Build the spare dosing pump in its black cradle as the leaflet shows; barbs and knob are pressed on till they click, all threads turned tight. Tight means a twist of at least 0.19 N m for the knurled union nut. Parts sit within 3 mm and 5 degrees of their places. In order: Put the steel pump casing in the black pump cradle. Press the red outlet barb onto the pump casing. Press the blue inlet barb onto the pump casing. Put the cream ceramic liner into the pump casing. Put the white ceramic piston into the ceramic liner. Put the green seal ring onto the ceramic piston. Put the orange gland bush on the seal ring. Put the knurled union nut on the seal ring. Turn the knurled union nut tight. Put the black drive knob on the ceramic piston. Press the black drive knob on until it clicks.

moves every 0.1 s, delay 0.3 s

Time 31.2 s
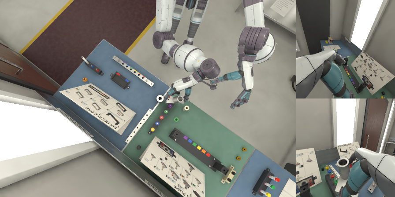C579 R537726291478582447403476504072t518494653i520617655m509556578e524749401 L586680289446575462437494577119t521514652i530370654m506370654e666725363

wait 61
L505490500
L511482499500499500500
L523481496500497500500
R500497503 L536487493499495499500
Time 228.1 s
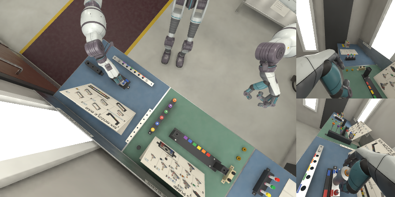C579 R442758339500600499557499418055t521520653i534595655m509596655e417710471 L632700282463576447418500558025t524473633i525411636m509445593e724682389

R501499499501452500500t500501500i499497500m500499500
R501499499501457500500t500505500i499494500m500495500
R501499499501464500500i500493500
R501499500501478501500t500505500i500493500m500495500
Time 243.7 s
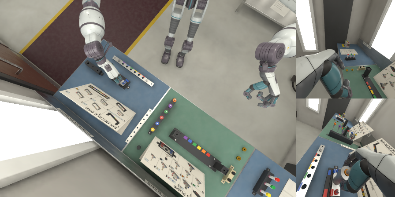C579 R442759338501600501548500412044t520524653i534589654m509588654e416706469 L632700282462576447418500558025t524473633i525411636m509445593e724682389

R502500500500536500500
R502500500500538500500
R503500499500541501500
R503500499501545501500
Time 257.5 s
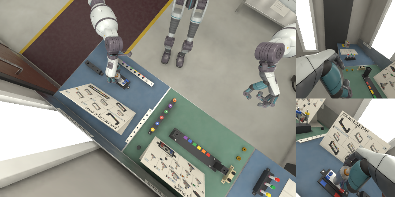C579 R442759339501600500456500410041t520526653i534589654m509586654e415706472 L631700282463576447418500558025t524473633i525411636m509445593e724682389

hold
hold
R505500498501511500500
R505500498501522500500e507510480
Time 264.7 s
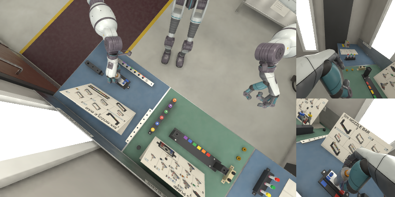C579 R443760339502600498459499409042t520523653i534585654m508586654e414703473 L632701282463576447418500558025t524473633i525411636m509445593e724682389

hold
hold
R502499501500506500500
R503499501501511500500
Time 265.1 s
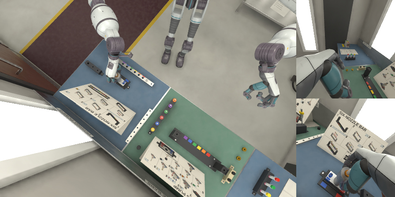C579 R442760339502600499450500414042t520523653i534585654m508586654e415704471 L632701282463576447418500558025t524473633i525411636m509445593e724682389

R503499500501508500500
R502499500
Rt507537490
hold
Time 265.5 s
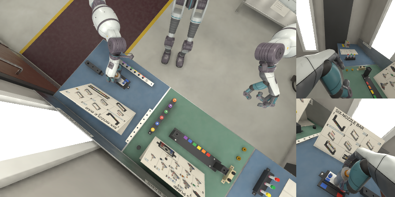C579 R443760339501600499442500419042t519523653i534585654m508586654e415705470 L632701282463576447418500558025t524473633i525411636m509445593e724682389

hold
R503499500501507499500
R503499500501511499500
R503499500501508500500
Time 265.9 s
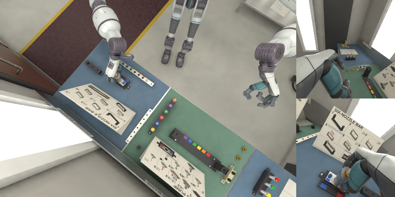C579 R442760339501600499441500419042t520523653i534585654m508586654e416706469 L632701282463576447418500558025t524473633i525411636m509445593e724682389

hold
hold
R501499500500500500500
hold
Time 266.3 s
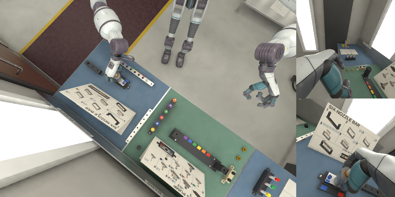C579 R442760339501600499433500426042t519523653i534585654m508586654e417707467 L631701282463576447418500558025t524473633i525411636m509445593e724682389

hold
hold
R502499501501503499500t507532492i498483495m500486495
R503499501t503514498i499493499m500494499
R503499500500492500500t500499500i499500500m499500500
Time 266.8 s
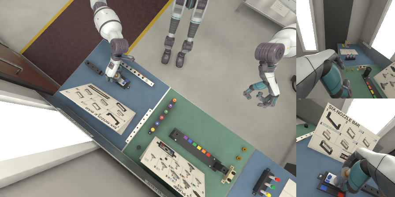C579 R442760339501600498433500426042t519523653i534585654m508586654e417707467 L632701282463576447418500558025t524473633i525411636m509445593e724682389

R503499500500478500500i500501500m499500500
R502500501500467500500m500500499
R501500501500461500500t499499500i500500499m501500500
R501500501499461499500t499498500i500501500m501501500e492481516
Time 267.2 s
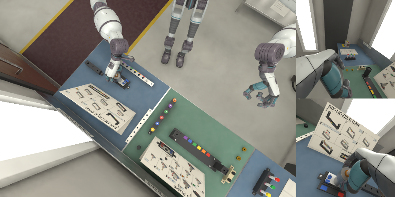C579 R442759339501600499435500424044t520522653i534586655m508587654e416707468 L632701282463576447418500558025t524473633i525411636m509445593e724682389

R500499500499463499500t500495500i500506500m501505500
R499499500499465499500t501498500i500508500m501507499e496487504
R499500500499466499500t501500500
R498499500499466499500t501502500i500502500m501502500
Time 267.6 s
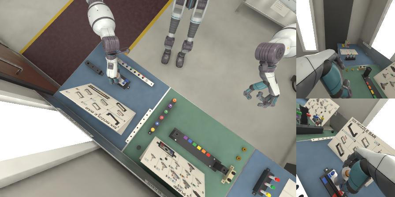C579 R443760339501600500482500402048t520521653i534588654m508590655e413701474 L632701282463576447418500558025t524473633i525411636m509445593e724682390

R499500500499465499500t501502500
R499500500499465499500t501502500m500500501
R500500500500465500500t501505500i500496500m500497500
R500500499500466500500t500505500i500495500m500495500
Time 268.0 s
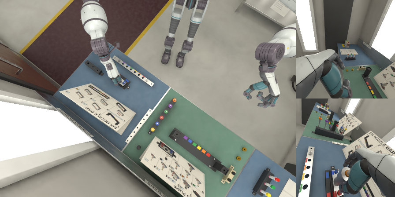C579 R443759339501600499533499406057t520519653i534596654m509596654e413698474 L632701282463576447418500558025t524473633i525411636m509445593e724682389

R501500499500478500500t501500500i500495500m500495500
R501499499500493500500t500499500i500495500m500495500
R500499500501500500500i500495500m500495500
Ri500495500m500495500
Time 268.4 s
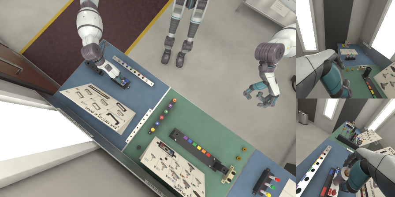C579 R443759339501600499575498434050t521522653i534592655m509593654e415702465 L632701282463576447418500558025t524473633i525411636m509445593e724682389

Ri499500500m500495500
Rt500506499i499498499m500499499
R499500500500501500500t501513499i499496499m500497499
R499500500500508500500t501523496i499490498m499492497
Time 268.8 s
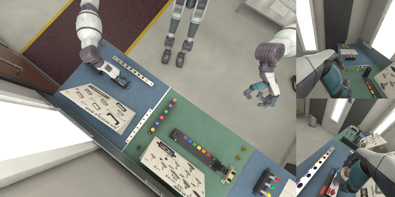C579 R443759339502600499579498438047t522520653i534587655m509588655e416703463 L632701282463576447418500558025t524473633i525411636m509445593e724682389

R500500500500519500500t503534492i499484496m499485495
R500500500500526500500t504536490i498482495m499484494e493489521
R500500500500527500500t506537490i498481495m499482494
R500499500500522499500m499481494
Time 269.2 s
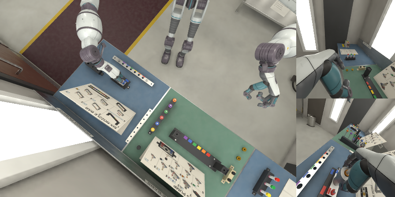C579 R443759339502600499576498434044t521523653i534587654m509587654e416702464 L632701282463576447418500558025t524473633i525411636m509445593e724682389

R500500500500496500500t509537490
hold
hold
hold
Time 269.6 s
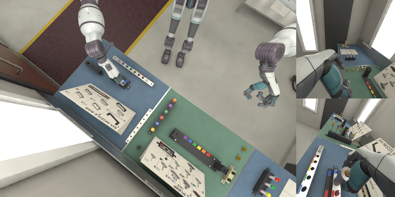C579 R443759339502600499548499412042t516524653i535585654m509587654e413699471 L632701282462576447418500558025t524473633i525411636m509445593e724682390

hold
R500501501500506500500
R500501501500510500500
R500501501500508500500
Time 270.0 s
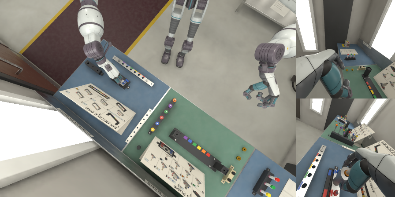C579 R443759339501600500557499418042t521524653i535586654m509586654e414699470 L632701282463576447418500558025t524473633i525411636m509445593e724682389

hold
Rt510538489i496482495m499482493
hold
hold
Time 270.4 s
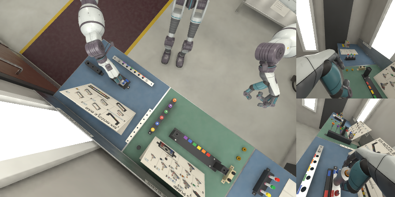C579 R443759339501600499549499413042t518524653i535585654m509587655e413699471 L632701282463576447418500558025t524473633i525411636m509445593e724682389

R499501500501507500500
R500501500501512500500t511538489i497481495
R500501500500509500500
hold
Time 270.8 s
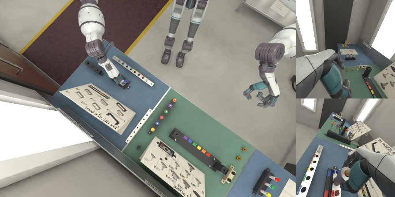C579 R443759339501600499549499413042t518524653i534586654m509587655e413699471 L632701282463576447418500558025t524473633i525411636m509445593e724682389

R499501500
Rt514538489m499481493
hold
hold
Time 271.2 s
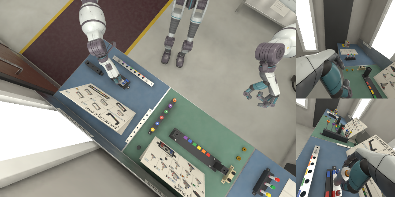C579 R443759339502600499541499409042t517524653i534585654m509587654e413698473 L632701282463576447418500558025t524473633i525411636m509445593e724682389

Rt508520497i498490498m499490497
Rt499500500i500499500m500499500
Rt500499500i500501500m500501500
hold
Rt501500500i500501500
Rt501499500i500501500m500501500
R500500500500501500500t501496500i499505500m500504500
Rt503494500i499510500m500509500
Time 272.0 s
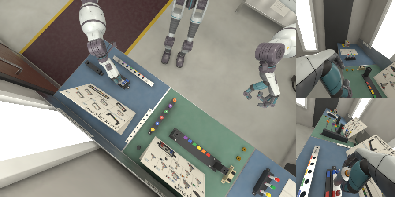C579 R443759339502600499540499408046t516522653i535587655m509589655e413698473 L632701282463576447418500558025t524473633i525411636m509445593e724682389

R500500500t504496500i499510500
Rt503499500i500505500m500504500
Rt502501500i500501500
Rt501502500
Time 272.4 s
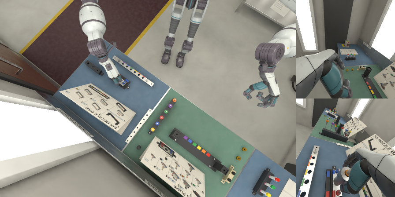C579 R443760339502600499539499408054t517518653i534593655m509593655e413698473 L632701282463576447418500558025t524473633i525411636m509445593e724682389

R500495500 L500500500
R500487500
R500476500
R500467500
R500458500
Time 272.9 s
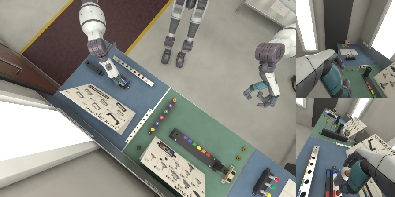C579 R443759339502600500539499408059t521518653i534598655m509598655e413698473 L632701282463576447418500558025t524473633i525411636m509445593e724682389

R500454500e497484498
R500454500
R500457500
R500467500
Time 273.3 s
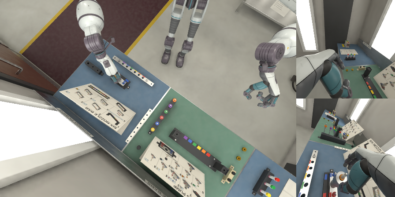C579 R443745339501600499539499408059t521519653i534598655m509598655e412694473 L632701282463576447418500558025t524473633i525411636m509445593e724682389

R500476500
R500486500
R500494499
hold
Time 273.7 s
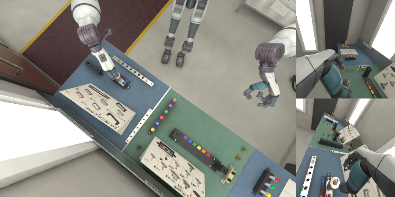C579 R443727339501600499539499408059t521519653i534598655m509598655e411689472 L632701282463576447418500558025t524473633i525411636m509445593e724682390

R500500500
hold
B503499500
B514494500
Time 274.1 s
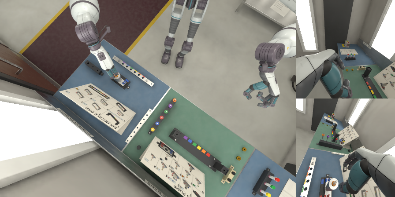C579 R443724339502600499539499408059t521519653i534598655m509598655e411688471 L632701282463576447418500558025t524473633i525411636m509445593e724682390

B528489500
B541483500
B550480500
B553479500
B551480500
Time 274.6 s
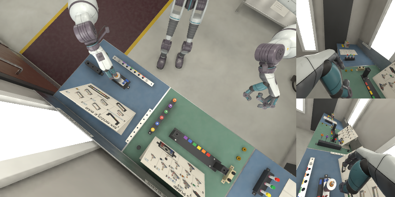C579 R440722336501600499539498408059t521519653i534598655m509598655e407688467 L630699279462576447418500558025t524473633i525411636m509445593e720682385

B544482500
B532487500
B518493500
hold
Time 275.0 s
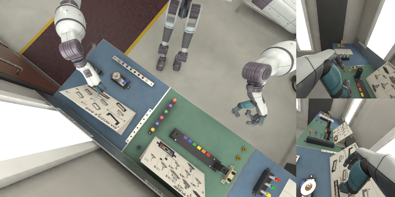C579 R424725314502600500539499408059t521519653i534598655m509598655e393688447 L613701257463577448418500558025t524473633i525411636m509445593e706682365

hold
hold
hold
hold
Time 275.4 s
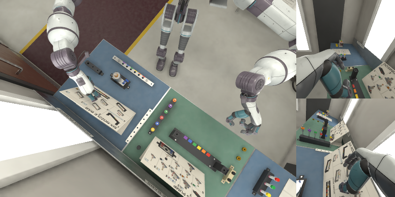C579 R418725306502600500539499408059t521519653i534598655m509598655e387688439 L607701248463577448418500558025t524473633i525411636m509445593e700682357

hold
hold
hold
hold
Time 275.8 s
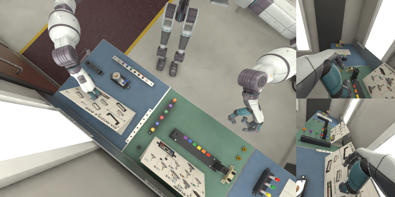C579 R420723307501600499539499408059t521519653i534598655m509598655e388688440 L609700250462576447418500558025t524473633i525411636m509445593e700682358

hold
Rt500499500i499501500m500499499
Rt500493501i497508501m499490496
Rt500482501i494519501m498472478
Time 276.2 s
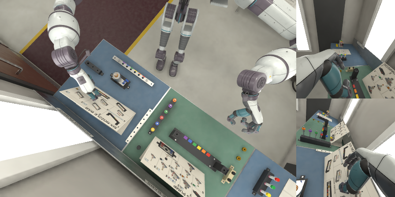C579 R419723307502600499539499408059t521519653i534598655m509598655e387688439 L608700250463576447418500558025t524473633i525411636m509445593e700682358

Rt500473500i491526499m499462456
Rt501476498m500469451
Rt501485498i494513497m501486463
hold
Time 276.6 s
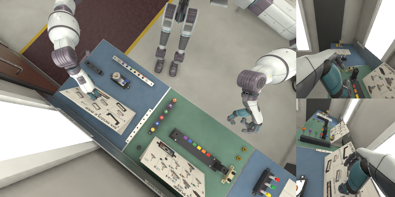C579 R419724307502600500539499408064t521511654i531607656m508584648e387688439 L608701250463576447418500558025t524473633i525411636m509445593e700682358

Rt500497499m500500492
hold
hold
hold
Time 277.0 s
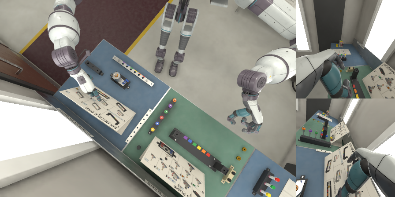C579 R419724307502600499539499408083t522487652i522628653m508554596e387688439 L608701250463576447418500558025t524473633i525411636m509445593e700682358

hold
R508500494500503499500t500508502i499497501
R516500487500506498500t500511501i499494501
R526500479500509498500t500513501i500491501
R533499474500512498500t500512500i500491500
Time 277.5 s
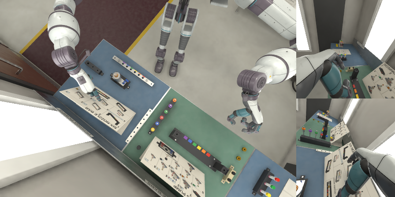C579 R419724307502600499538499408085t521486652i522628653m508555593e387688439 L608701250463576447418500558025t524473633i525411636m509445593e700682358

R540499470500514497500t500511500i500494499
R542499468499515496500t500511500
R542499467499515496500t500511500i500495499e513508463
R542499467499515497500t500511500i500493499
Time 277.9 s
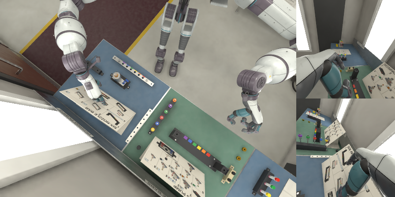C579 R432723297506600499524498403062t522502653i522615656m508555593e390691431 L608701250463576447418500558025t524473633i525411636m509445593e700682358

R542499468499515497500t500511500i500490500
R543500468499515496500t500510500i500490500
R543499468499515496500t500509500i500489500
R543499468500515497500t500507500i500489500e526506457
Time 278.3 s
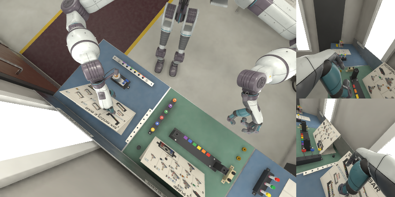C579 R450723283511599497501497400045t522515653i522607654m508555593e396695415 L608700250463576447418500558025t524473633i525411636m509445593e700682358

R542500468500515497500t500501500i501490500e529504457
R542500467499515497500t500501500i500495500e531505457
R541504466499516496500i500497500e534507458
R537511465499517496500t501513498i502487498m501500498
